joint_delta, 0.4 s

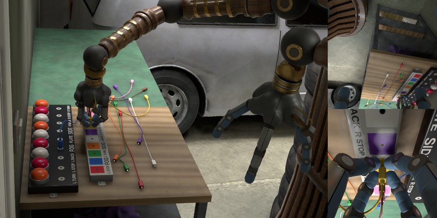R joints 42 77 -103 86 67 -87 93, 735 -317 59, 0 -27 -96, 71 -68 19, 17, tips 0 -17 179, 18 0 179, 0 19 179, -19 0 179. L joints 99 97 -84 143 -75 78 102, 394 367 322, 5 -20 -98, 53 83 -15, 195, tips 0 110 179, 110 0 179, 0 -110 179, -110 0 179. Torso joints 452. Base. Camera 891 1336 885, -23 -88 -42, -97 21 10

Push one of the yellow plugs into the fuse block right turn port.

R558481536504557559431485t500500501i501500500m490486492r515509492 L499500500499500500500500 B500500500
